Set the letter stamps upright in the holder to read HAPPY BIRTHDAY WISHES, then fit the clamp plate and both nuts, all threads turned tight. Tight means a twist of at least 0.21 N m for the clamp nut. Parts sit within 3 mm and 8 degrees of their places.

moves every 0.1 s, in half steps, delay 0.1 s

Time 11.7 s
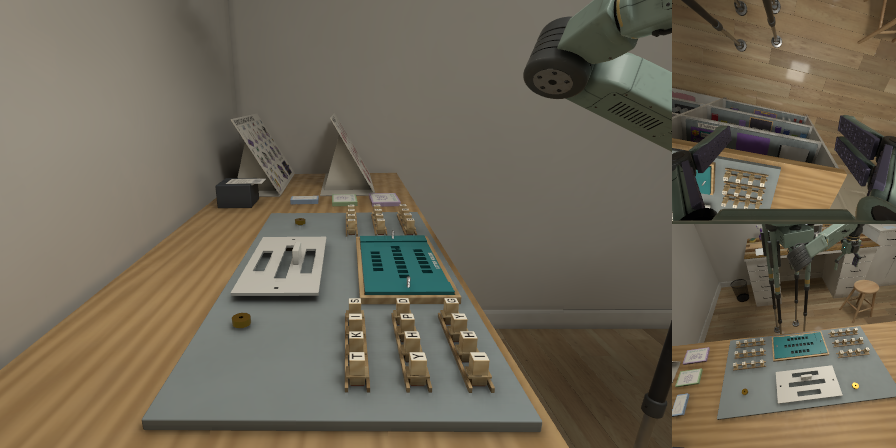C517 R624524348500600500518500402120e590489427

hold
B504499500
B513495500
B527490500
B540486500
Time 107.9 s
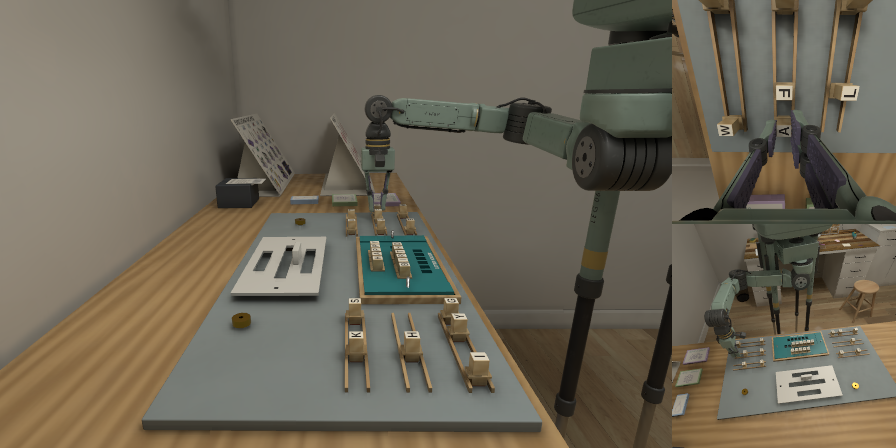C517 R527571523500600500400500503017e616520510

R499450494500508500500
R501436484500520500500
R502442462500548500500
R502462438500576500500
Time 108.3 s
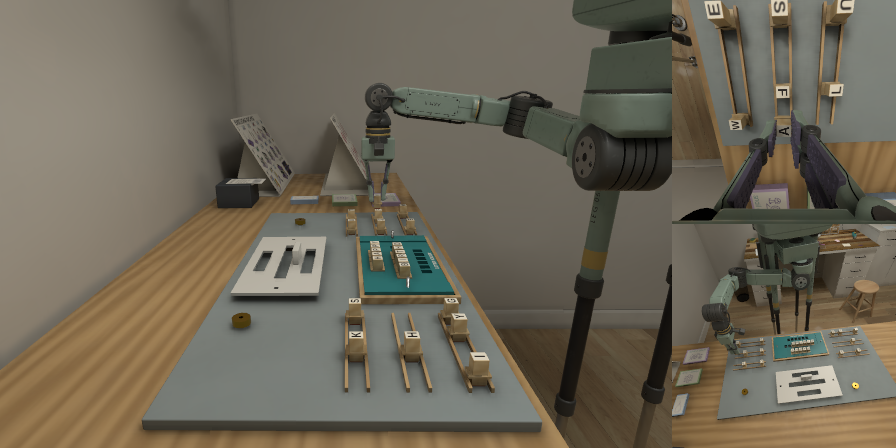C517 R527563521500600500400500509017e616515510

R503482421498596500500
R504494414498608500500
R507500412496612497500
R505500412496612497500
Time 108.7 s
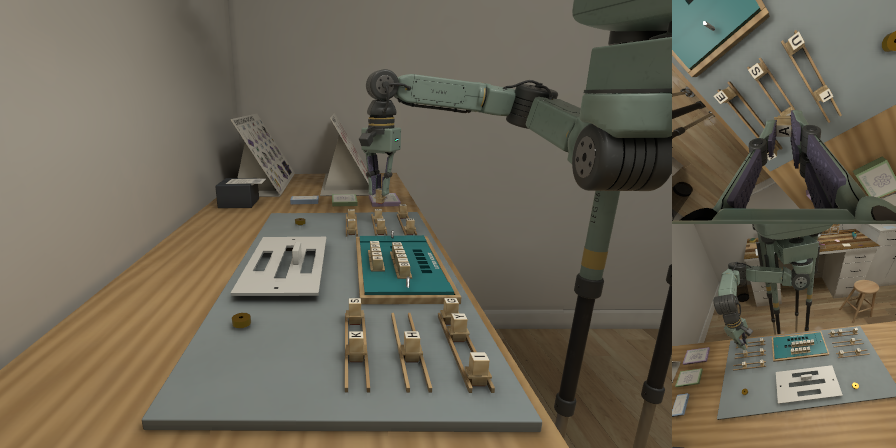C517 R528557507500600500425500566017e617509509

R505500412496612499500
R504500414496610499500
R504500414496612501500
R502500413496610501500
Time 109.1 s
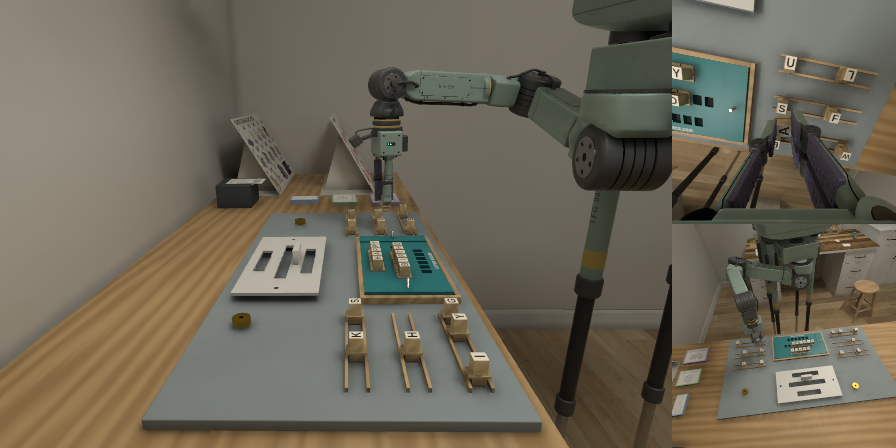C517 R529557488500600498495502600017e617502507

R504500416496608501500
R504500417496606501500e488472490
R503500419498604502500e483486495
R503500419498602502500e476500500
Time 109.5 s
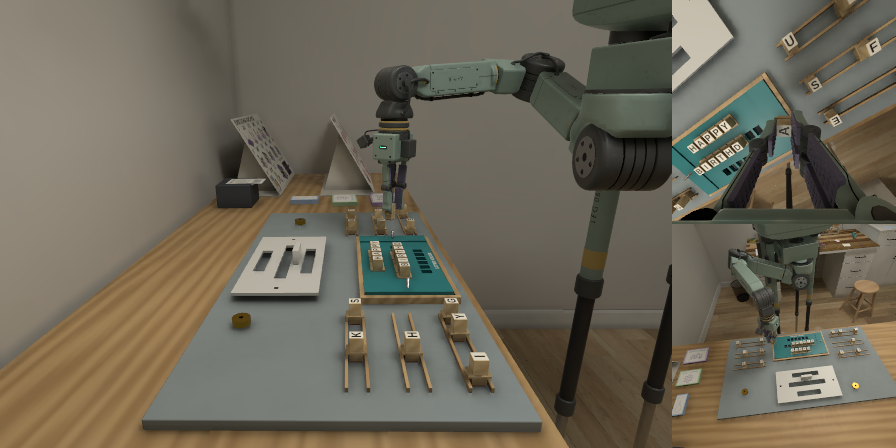C517 R530557471497600497566504575017e616494504

R503500423498598500500e463520506
R502502429498592500500e457520505
R502518450498566500500e461528506
R501538470500538500500e474532510
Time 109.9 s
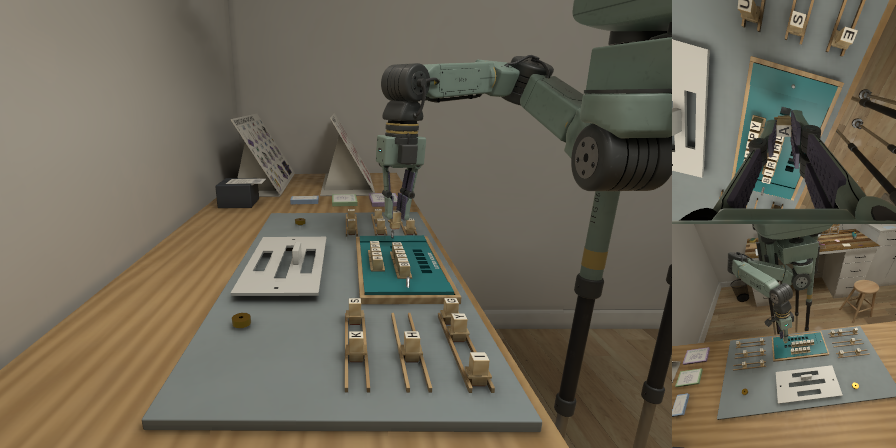C517 R530558455495600499599505515017e609496504

R500544490500516500500
R500536498
R500520500
hold
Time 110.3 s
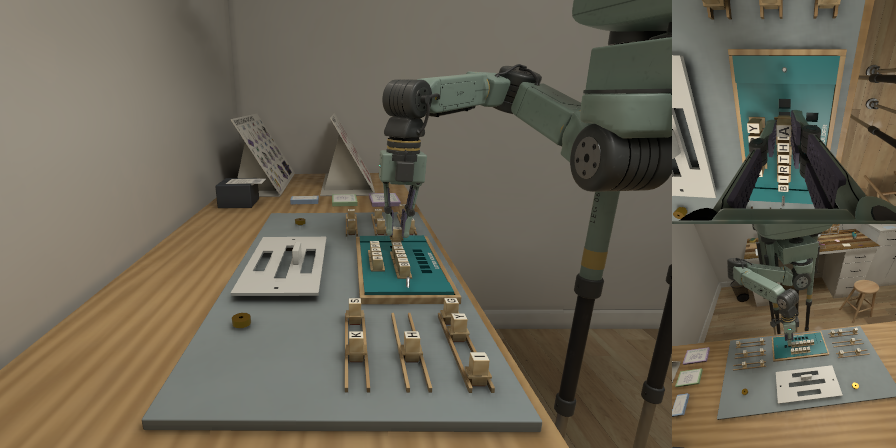C517 R530565451495600500600505498017e605500506

hold
R500500500
hold
R500502500
R500504500
R500508500
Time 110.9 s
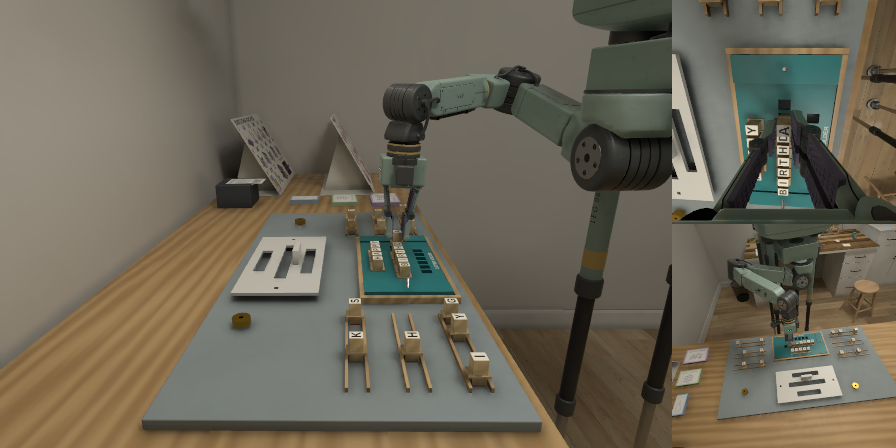C517 R530566451495600500600505498017e605501506

R500510502
R500510502
R500510500
R500510498
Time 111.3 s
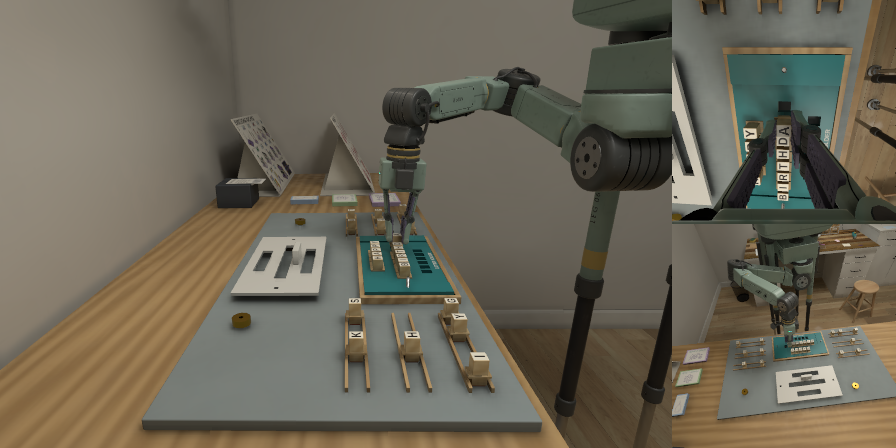C517 R530568451495600500600505498017e605502506

R500512500
R500510500
R500508500
R500504500
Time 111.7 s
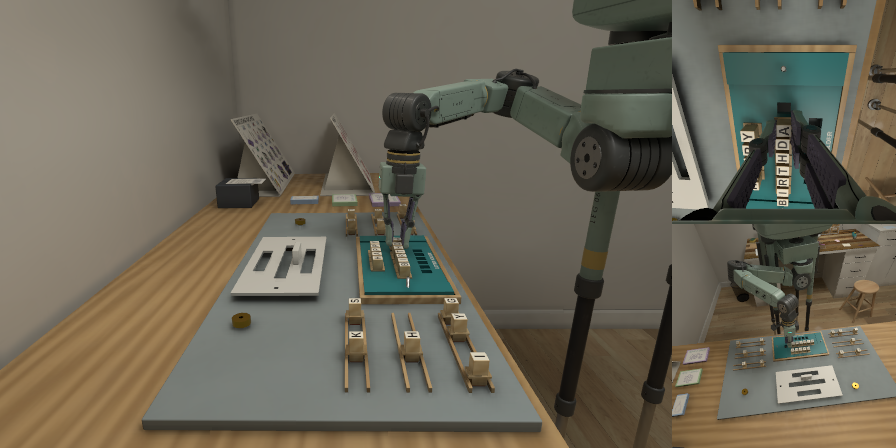C517 R530571451495600500600505498017e604502506

hold
hold
R500500500500500500511
hold
hold
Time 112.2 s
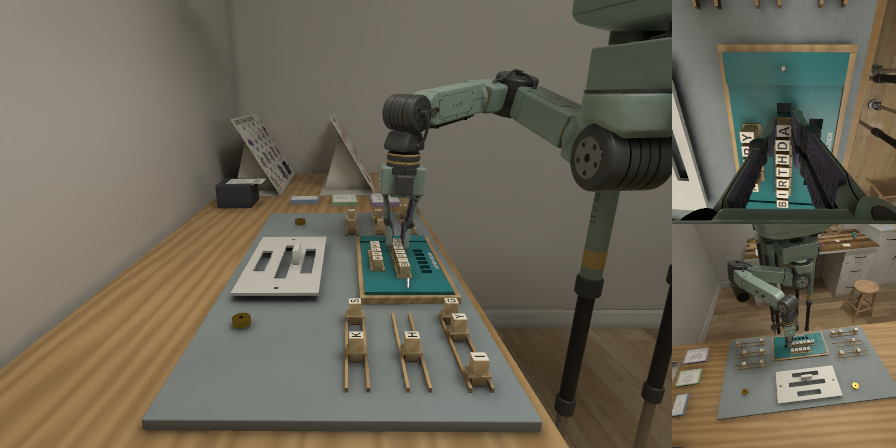C517 R530571451495600500600505498019e604503506

hold
R500498500
R500488500
R501476494500492500500
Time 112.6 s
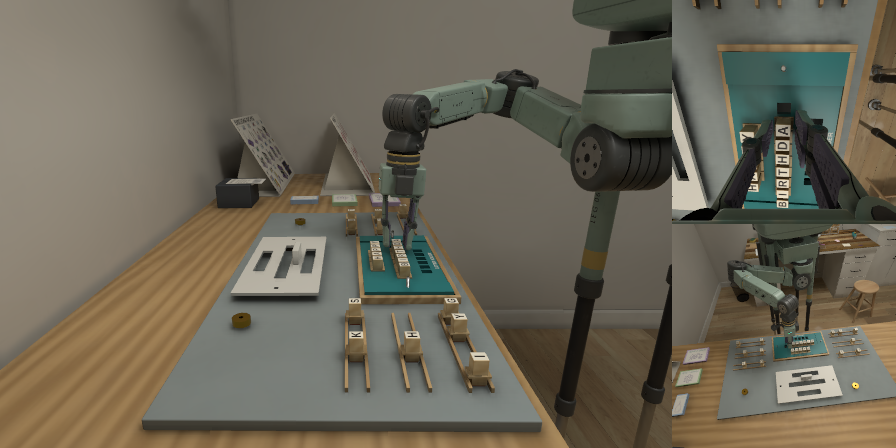C517 R530571451495600500600505498028e604503506

R504468474500470500500
R506468450500444500500
R508480428500416500500
R513494413500398498500e436524495
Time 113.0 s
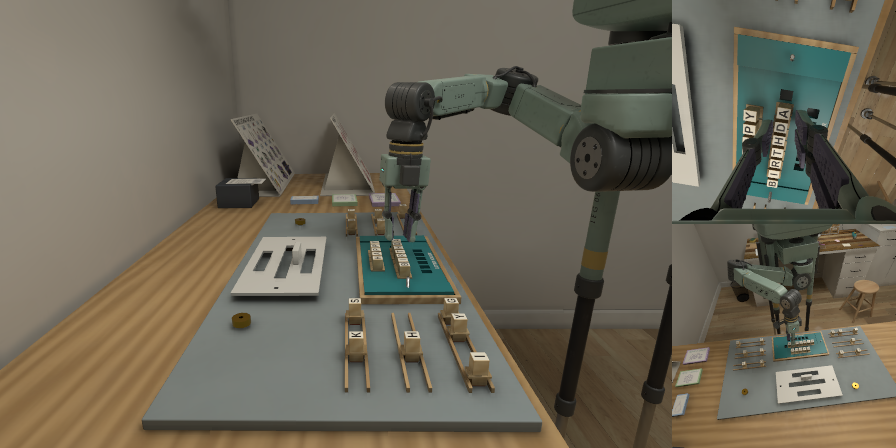C517 R531565446495600499598505518028e602501505

R514500405500388498500e419532488
R514502407500388498500
R512502405500386498500
R512500405502388498500
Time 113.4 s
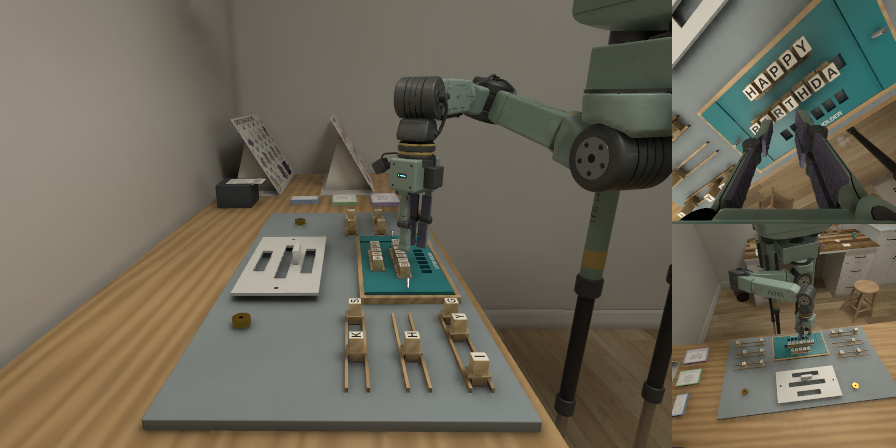C517 R534564427498600497557504582028e586506503

R514498405502386500500
R514500407502388500500
R514500405502386500500
R512500405502386500500e403520425
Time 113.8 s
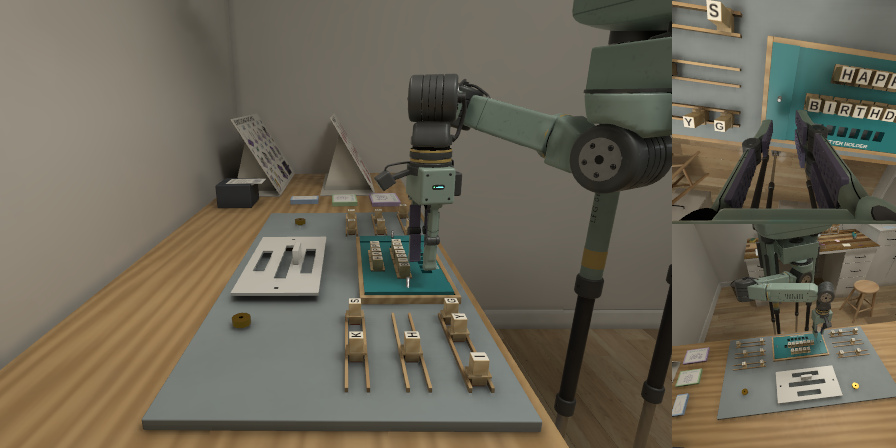C517 R536564407500600499480501598028e566508493

R512500407502388500500e410524422
R511502409500390502500
R513502409498392500500
R511502421498406500500
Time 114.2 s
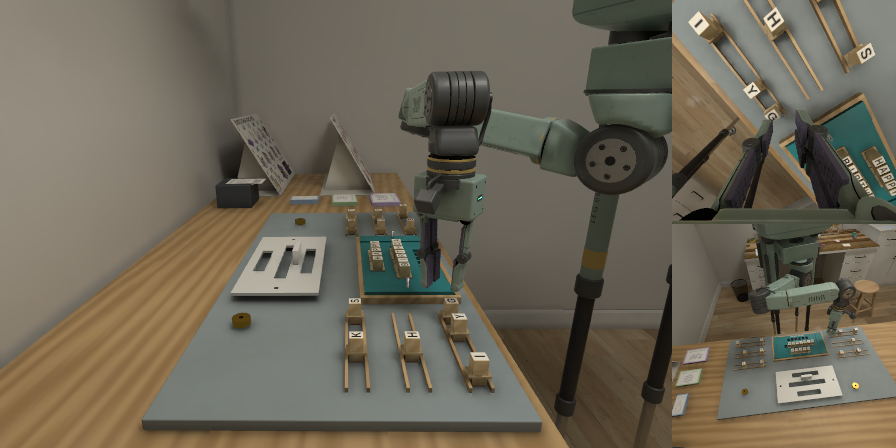C517 R539564387500600500415500552028e547512477

R507504444500434500500
R503506472500464500500
R502504490498486500500
hold
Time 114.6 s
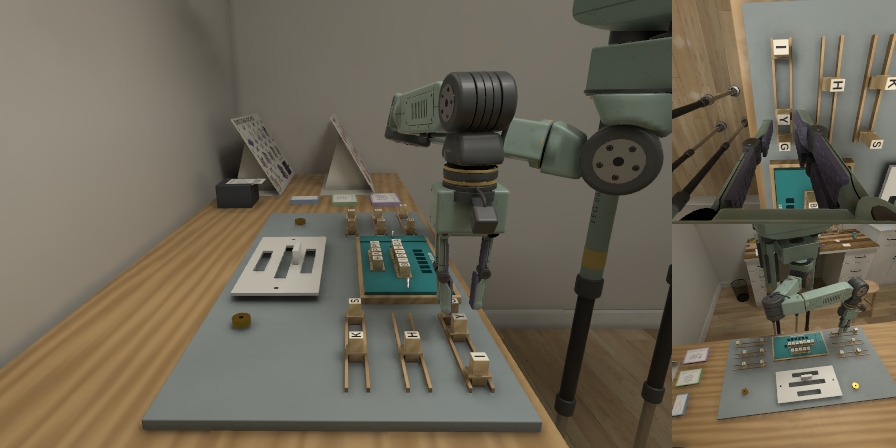C517 R540565375500600501400500504028e538514464

hold
R500506500
R500516500
R500526500
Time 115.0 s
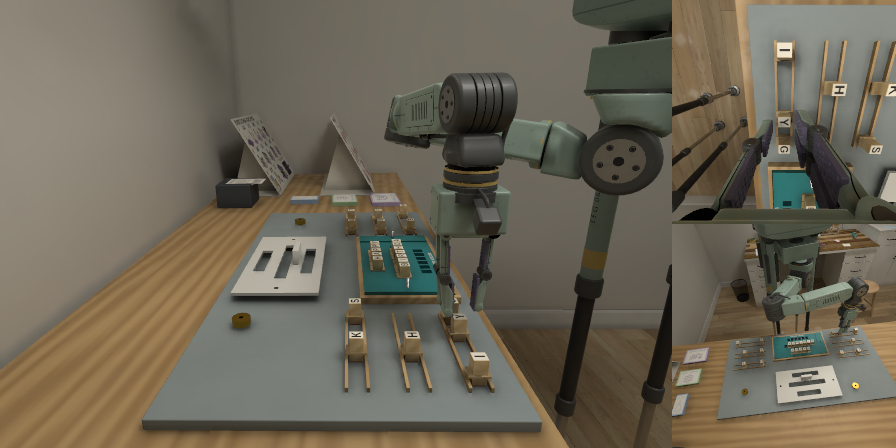C517 R540566375500600500400500503028e538515465

R500532502
R500524502
R500510500
hold
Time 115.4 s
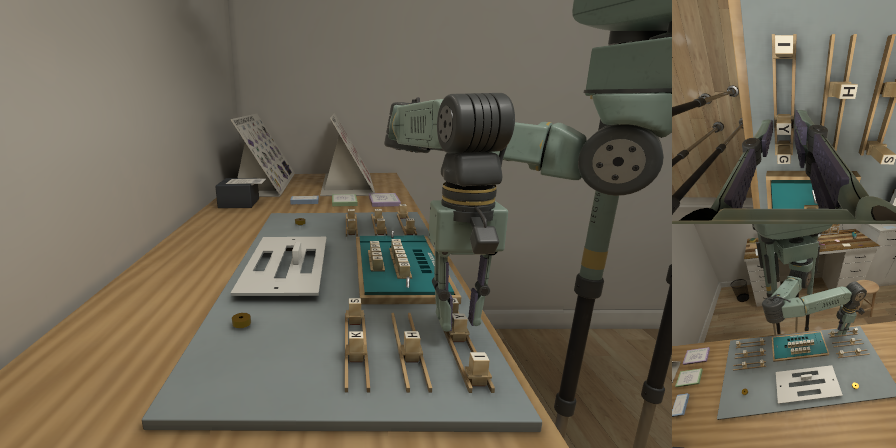C517 R540571375500600500400500503028e538518465

R500500500500500502486
hold
hold
hold
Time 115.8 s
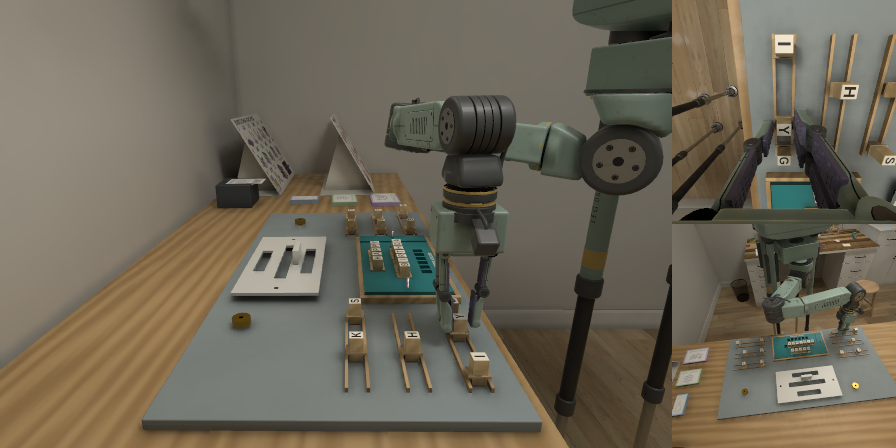C517 R540571375500600500400500503024e538518465

hold
R500500500500500500494
hold
hold
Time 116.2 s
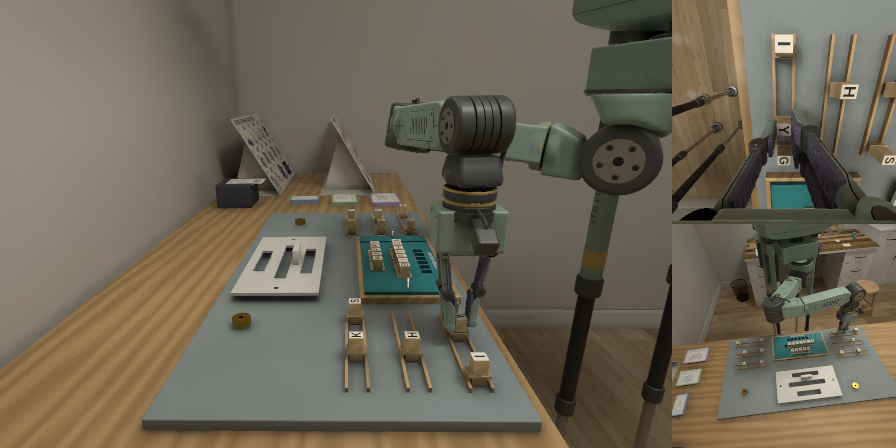C517 R540571375500600500400500503017e538518465

R500490500
R500476500
R499452508
R497436520
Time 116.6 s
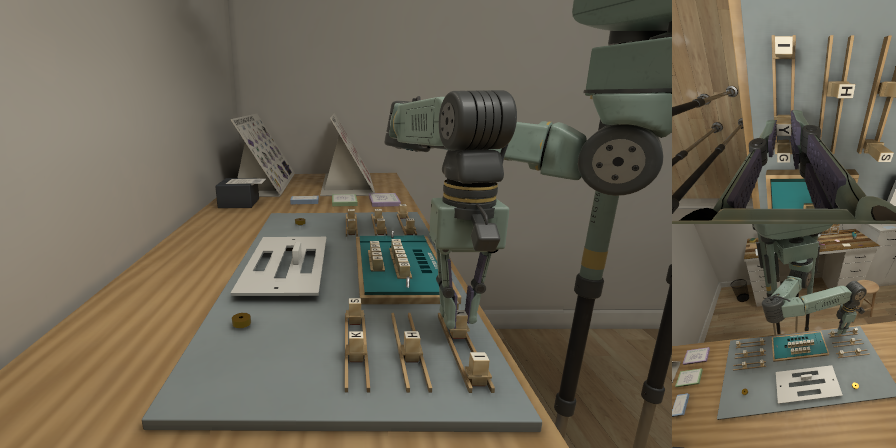C517 R540569375499600500400499503017e538517465

R494444550
R491462580500500498500e558472575
R487482603e578482592
R485494611e586500593
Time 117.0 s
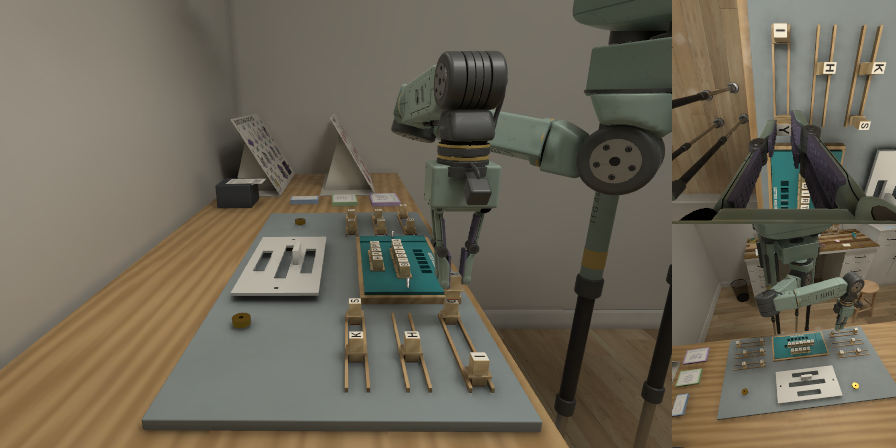C517 R539558384500600499400500503017e545511474

R483500613502500498500e595494589
R485500611503498496500e597490577
R485500611e594502567
R485502613500500498500e600492555
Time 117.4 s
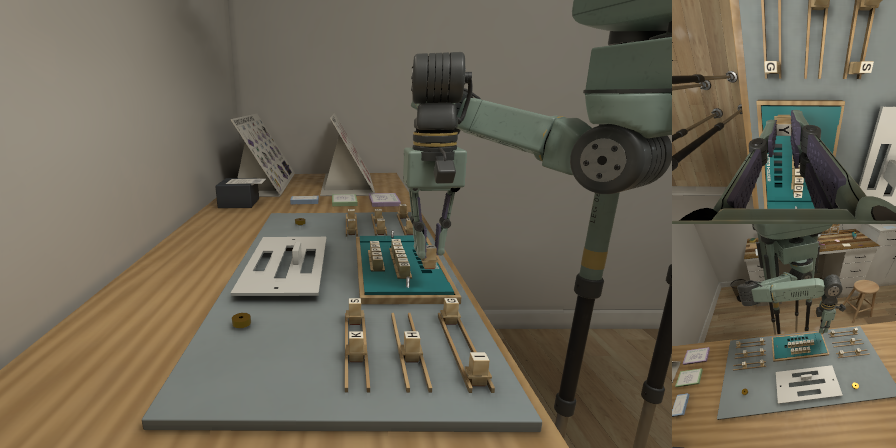C517 R536557408501600500400501503017e564510492

R483502611e599492549
R485500611502500498500e589500539
R485500611502500498500e584490528
R484500609e580486521
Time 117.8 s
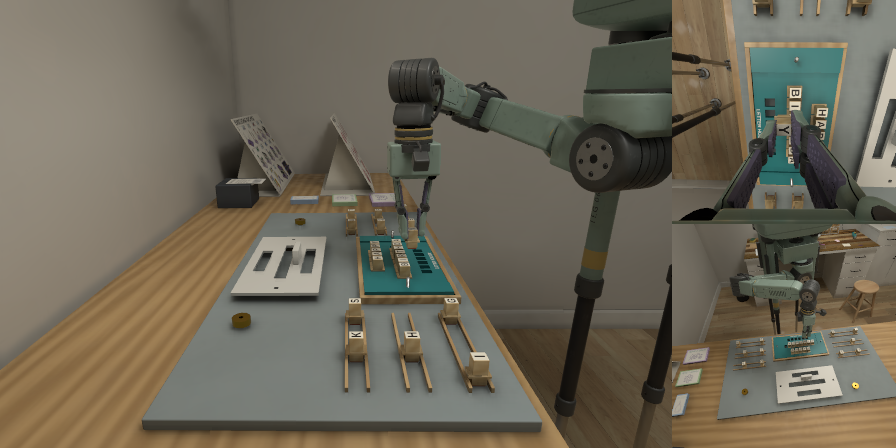C517 R533557431502600499400502503017e585510503

R484500605
R487506589500500498500
R490524557
R495540528502500500500
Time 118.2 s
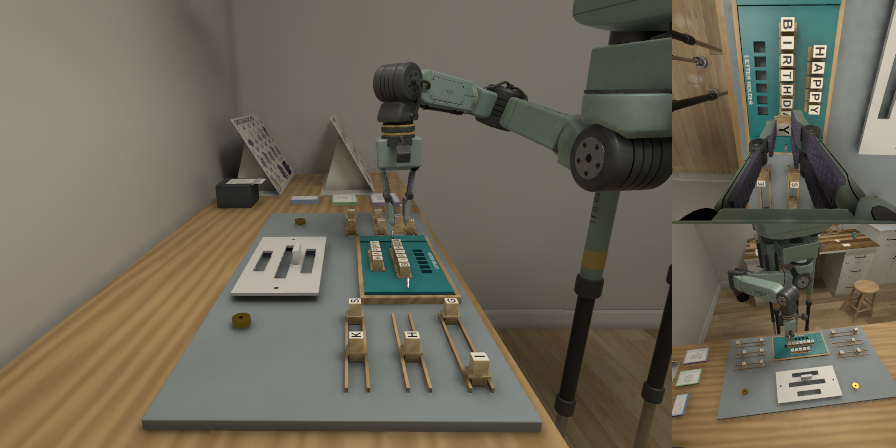C517 R530558453503600499400503503017e599511507

R499540508
R500532500
R500516498
hold
